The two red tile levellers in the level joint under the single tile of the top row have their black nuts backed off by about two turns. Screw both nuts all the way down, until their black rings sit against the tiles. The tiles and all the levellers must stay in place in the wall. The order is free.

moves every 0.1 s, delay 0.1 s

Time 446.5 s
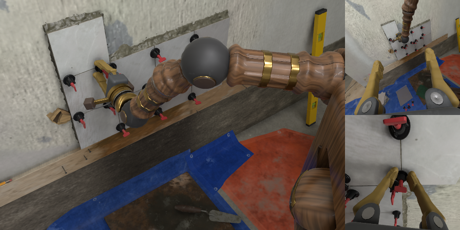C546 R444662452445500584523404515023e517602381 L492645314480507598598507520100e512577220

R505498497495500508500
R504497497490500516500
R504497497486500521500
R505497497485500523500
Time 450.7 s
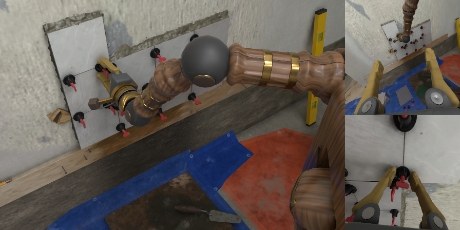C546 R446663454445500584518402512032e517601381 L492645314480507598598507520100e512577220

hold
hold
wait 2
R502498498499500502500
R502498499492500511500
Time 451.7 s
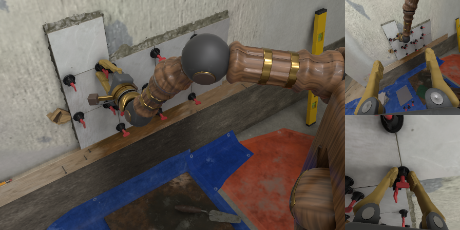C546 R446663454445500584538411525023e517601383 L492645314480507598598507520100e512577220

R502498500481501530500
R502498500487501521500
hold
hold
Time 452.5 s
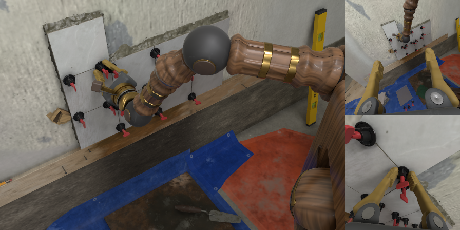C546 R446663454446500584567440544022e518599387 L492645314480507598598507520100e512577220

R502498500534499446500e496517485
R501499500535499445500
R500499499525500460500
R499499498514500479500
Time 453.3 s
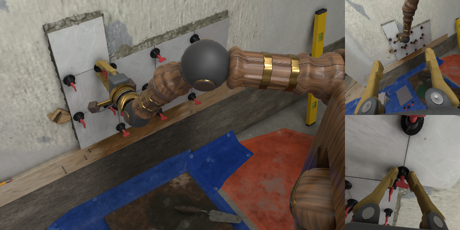C546 R445662453445500584508400505022e517602379 L492645314480507598598507520100e512577220

hold
hold
hold
R502499500489500517500e500510513
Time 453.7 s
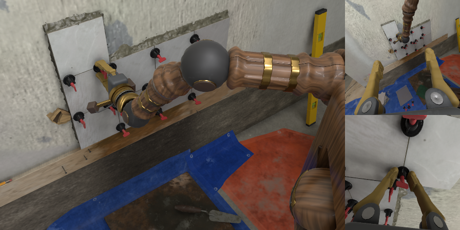C546 R445662453445500584508400505022e517602379 L492645314480507598598507520100e512577220

R502499499478500534500
R502499500470500547500
R503499500469500550500e502508523
R502499500473500542500
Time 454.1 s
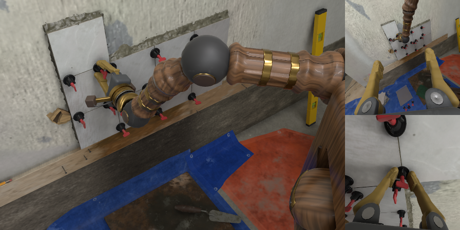C546 R445662453445500584537410525022e517601382 L492645314480507598598507520100e513577220

R502498500480500532500
R502498500488500519500
hold
hold
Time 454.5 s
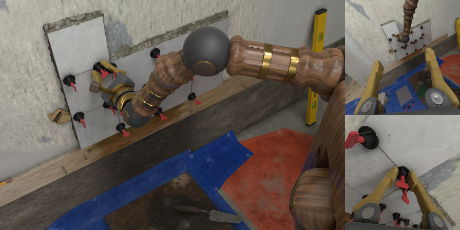C546 R445662453445500584568442545022e518600387 L492645314480507598598507520100e513577220

hold
hold
R502499500510500484500
R502499500520500468500
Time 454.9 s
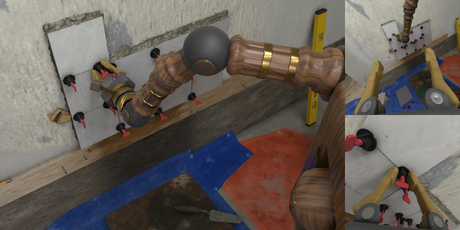C546 R445662453445500584569444546022e518600387 L492645314480507598598507520100e513577220

R502499500528500456500
R502499500530500453500e496519490
R502499500530500453500
R501499499528500455500
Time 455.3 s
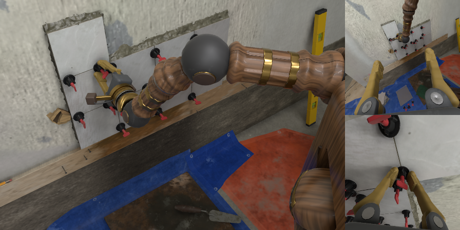C546 R445662453446500584532408521022e517601382 L492645314480507598598507520100e513577220

R501499499520499468500
R501499499511499483500
R502499500504500494500
hold
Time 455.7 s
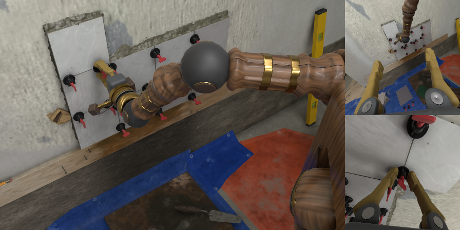C546 R445662453445500584498400499022e517602378 L492645314480507598598507520100e512577220

hold
hold
R502499500500500500510
hold
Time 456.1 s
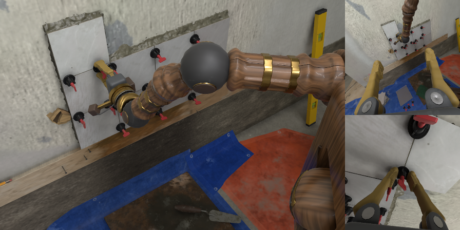C546 R445662453445500584497400498023e517603378 L492645314480507598598507520100e512577220

hold
hold
R502498499495500508500
R502498499487500521500e500509514
R502497499479500533500
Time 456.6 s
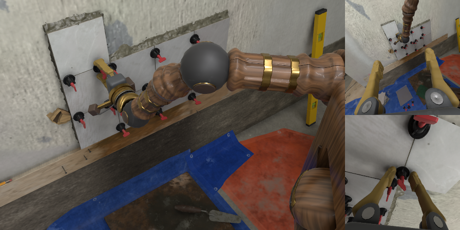C546 R445662453445500584499400500033e517603379 L492645314480507598598507520100e512577220

R501496500475500539500
R501497499474500541500
R501497499474500542500
R501497499477500537500e501509517
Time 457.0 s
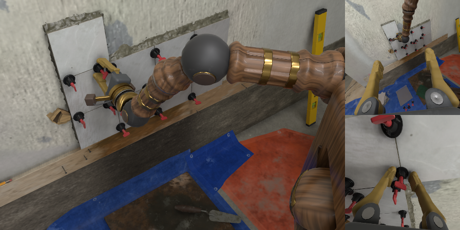C546 R444662453445500584539411526033e517601382 L492645314480507598598507520100e512577220

R501497499483500527500
R501498499489500517500
hold
hold
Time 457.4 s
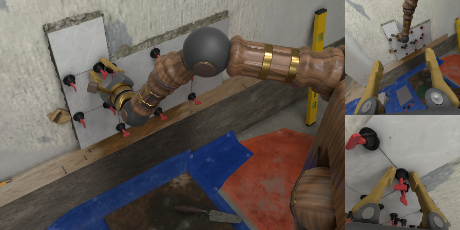C546 R444661453445500584566438543033e518599386 L492645314480507598598507520100e512577220

hold
hold
R502498500500500500477
hold
hold
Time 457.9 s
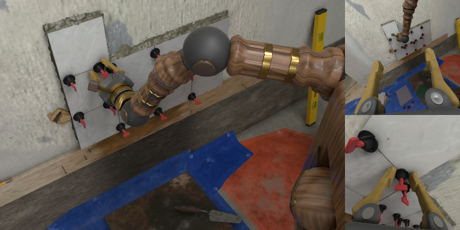C546 R444661453445500584568441544031e518599386 L492645314480507598598507520100e512577220

R502499499
R502500499504500494500
R501500499511500482500
R501500499518500472500
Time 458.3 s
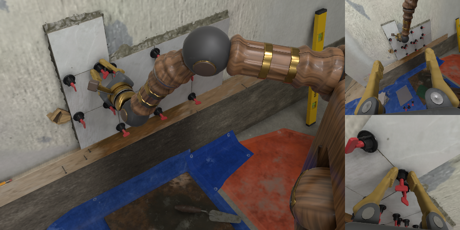C546 R444661453445500584567440544023e518599386 L492645314480507598598507520100e512577220

R501500499521500467500
R501501499522500465500e498518495
R501501499522500465500
R502501499519500471500
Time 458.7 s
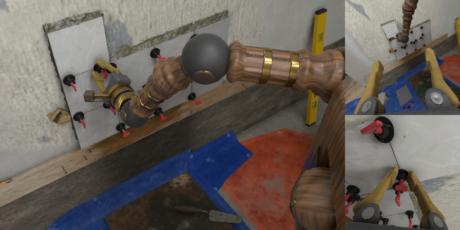C546 R444662453445500584540412526023e517601382 L492645314480507598598507520100e512577220

R502500499512499482500
R502499499505500492500
hold
hold
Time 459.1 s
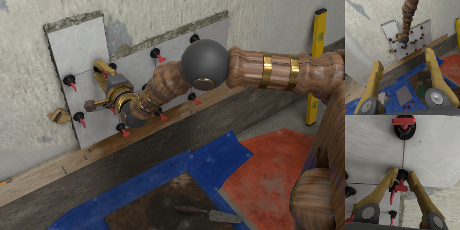C546 R443662452445500584516402510023e517602380 L492645314480507598598507520100e513577220

hold
R503499498
R505499496498500502500
R505498496492500512500
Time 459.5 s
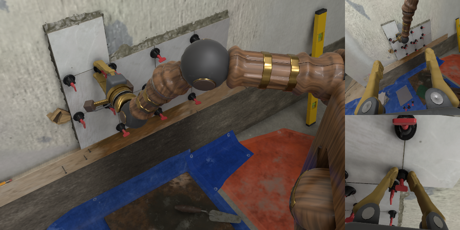C546 R443662452446500584516402510023e517602380 L492645314480507598598507520100e513577220

R505497496485500524500
R505497497479500533500e500507516
R504497498477500537500e500508518
R504497498476500538500e501507518
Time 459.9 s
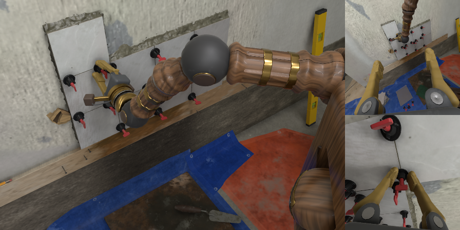C546 R444662452445500584540413527023e517601381 L492645314480507598598507520100e513577220

R504498498476500539500e501509516
R504498498476500539500e501510517
R504498499475500538500
R504499499475500538500
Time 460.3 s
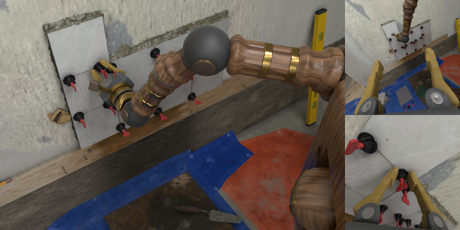C546 R444661452445500584572449547022e518599386 L492645314480507598598507520100e512577220

R504499500475500538500
R504499500475500539500
R503500501476500537500
R503500500483500527500
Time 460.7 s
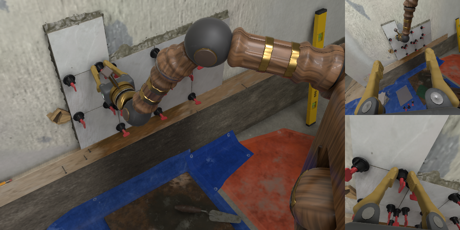C546 R445661453445500583583500555022e519598391 L492645314480507598598507520100e512577220

R502500500
R502500500496501506500
hold
R501499499499500501500
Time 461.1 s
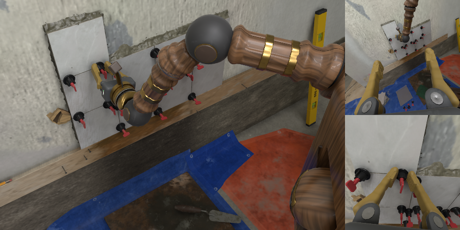C546 R445661453445500584582520553022e520598394 L492645314480507598598507520100e512577220

hold
R501499500500500500510
Re499515506
hold
R503499500
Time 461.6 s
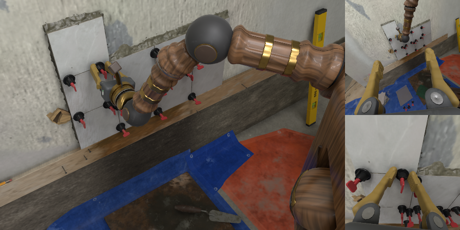C546 R445661453445500584582521553032e520598394 L492645314480507598598507520100e512577220

R503498498501499499500
R505499495502500496500
R508499490505500493500
R511499484507500489500
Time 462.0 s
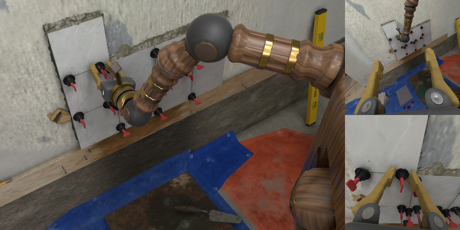C546 R445661453445500584582519554032e520597394 L492645314480507598598507520100e512577220

R515499477508500487500
R518498470509500486500
R513499465508500487500
R501500462508500489500
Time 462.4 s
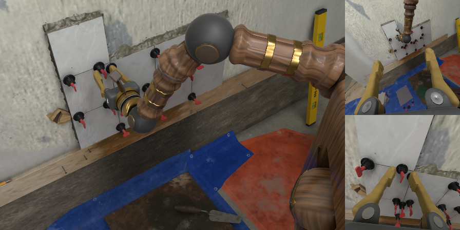C546 R449661446445501584584503555032e519594389 L492645314480507598598507520100e512577220

R488502464505500492513e494519482
R477502468
R472502474501501498500
R470502479
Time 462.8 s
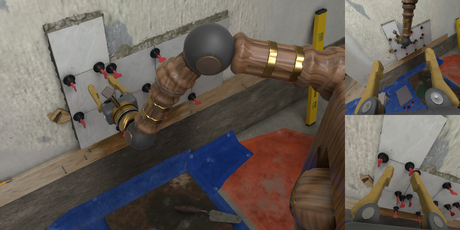C546 R447662433445500584583490555045e518595381 L492645314480507598598507520100e512577220

R471501487
R473500496
R477499506
R482499513
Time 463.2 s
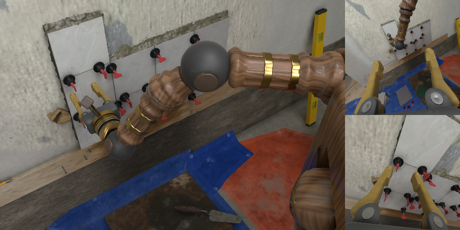C546 R436663428446500584584489554045e517603378 L492645314480507598598507520100e512577220

R487499517
R490499517
R493499516
R495498514
